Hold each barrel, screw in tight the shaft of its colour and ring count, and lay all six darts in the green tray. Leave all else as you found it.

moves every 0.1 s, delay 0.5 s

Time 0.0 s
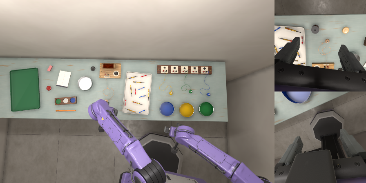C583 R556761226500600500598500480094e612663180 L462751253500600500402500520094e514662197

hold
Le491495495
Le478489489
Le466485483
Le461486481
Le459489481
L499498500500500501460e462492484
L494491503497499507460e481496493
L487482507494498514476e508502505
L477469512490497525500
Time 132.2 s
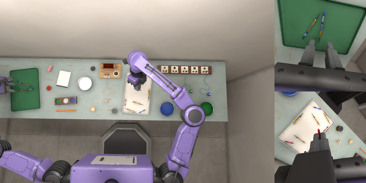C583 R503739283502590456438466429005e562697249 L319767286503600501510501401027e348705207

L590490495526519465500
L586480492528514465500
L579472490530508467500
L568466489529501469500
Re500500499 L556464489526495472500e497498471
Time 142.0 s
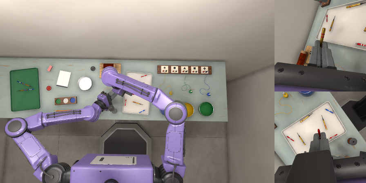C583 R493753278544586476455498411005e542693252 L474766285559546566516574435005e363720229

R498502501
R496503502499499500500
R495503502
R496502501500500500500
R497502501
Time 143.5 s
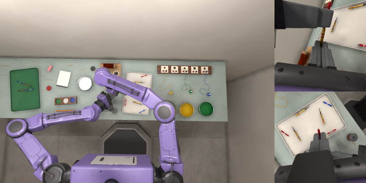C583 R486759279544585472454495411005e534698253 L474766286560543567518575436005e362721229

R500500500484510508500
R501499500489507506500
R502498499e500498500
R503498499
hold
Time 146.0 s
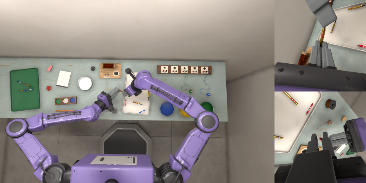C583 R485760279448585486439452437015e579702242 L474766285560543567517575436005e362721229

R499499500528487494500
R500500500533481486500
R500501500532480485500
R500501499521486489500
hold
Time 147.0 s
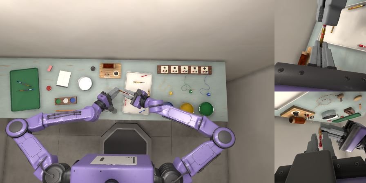C583 R484759280422550537456498410015e599708223 L474766285560543567517575436005e362721229

hold
R500500500481513510485
R500500500462526519500
R500499500449533525500
R500499500447534526500e502514496
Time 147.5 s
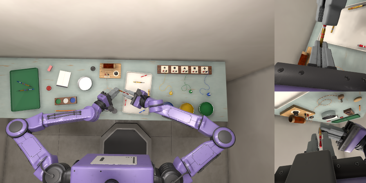C583 R484759280422550537456499410015e599708223 L474766285560543567517575436005e362721229

R500500500447534527500
R500500500448535527500
R501500501448535526500
R501500500447534526500
R500500500447534526500e501510497
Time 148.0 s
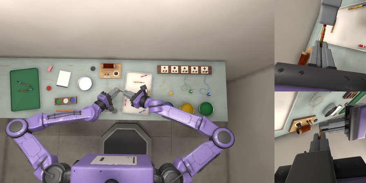C583 R484759280422550538440457433004e600711222 L474766285560543567517575436005e362721229

R500500500447534526500
R500500500447534526500
R501500500447534526500
R501500500447534526500e500509497
R501500500447534526500
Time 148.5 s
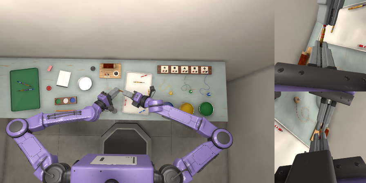C583 R484759280422550537464415538004e600716221 L475766285560543567517575436005e363721229

R500500500447535526500
R500500500447534526500
R500500500447534526500e500508497
R500500500447534527500
R500500499447534526500
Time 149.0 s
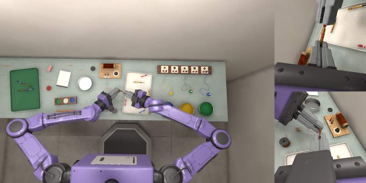C583 R484759280422550537530478593004e600720220 L475766285560543567517575436005e363721229

R500500499447534526500
R500500499447534526500e500508497
R500500499447534527500
R500500500447534527500
R500500500447534527500
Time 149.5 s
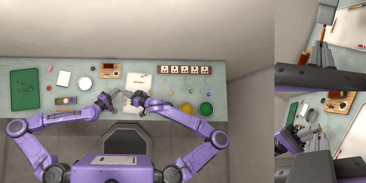C583 R484759280422550538562566542004e600724218 L474766285560543567517575436005e362721229

R500500500447534526500
R500499499450532525500e499507497
R500499499466522517500
hold
hold
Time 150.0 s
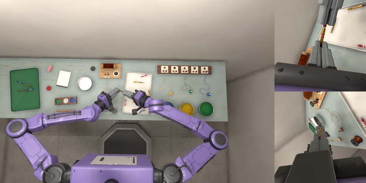C583 R484759280422550537524579444004e600727217 L474766285560543567517575436005e362721229

hold
R500499500519488490510
R500499500539475481508
R500500500551467475500
R500501500553466474500e501496501
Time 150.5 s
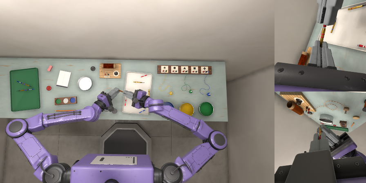C583 R484759280422550538480537409004e600729217 L474766285560543567517575436005e362721229

R500500500553466473500
R500500500553466473500
R500500500553466473500e501494502
R500500500552466474500
R500500499552466474500
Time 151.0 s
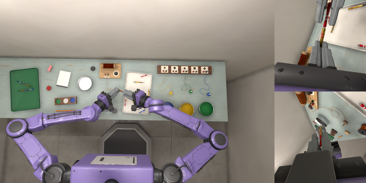C583 R484759280422550538511571430012e600727217 L474766285560543567517575436005e362721229

R500500500553466473500e502494501
R500500500553466473500
R500499500553466473500
R500499500553466473500e500494502
R501500500553466473500
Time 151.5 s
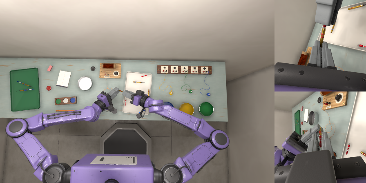C583 R484759280422550538561571534012e600724218 L474766285560543567517575436005e362721229

R501500500553466473500
R500500500553466474500e500493502
R500500500552465474500
R500500500552466473500e500494502
R500499500553466473500
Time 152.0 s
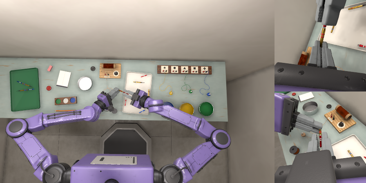C583 R484759280422550538536486592012e600721219 L474766285560543567517575436005e362721229

R500500499553466474500
R500500500553466474500
R500500500553466474500e500491502
R500500500553466473500
R500500500553466473500e500491502
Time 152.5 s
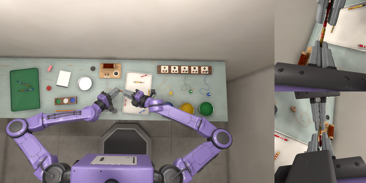C583 R484759280422550538469417547012e600718220 L474766285560543567517575436005e362721229

R500499500553466474500
R500500500549468475500
R500500500533478483500
R500500500515490492500
hold
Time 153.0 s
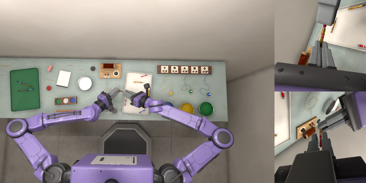C583 R484759280422550538437442448012e600713221 L474766285560543567517575436005e362721229

hold
R500500499481512510488e501510497
R500500500462525519500
R500500500449533525500
R500500500447534526500
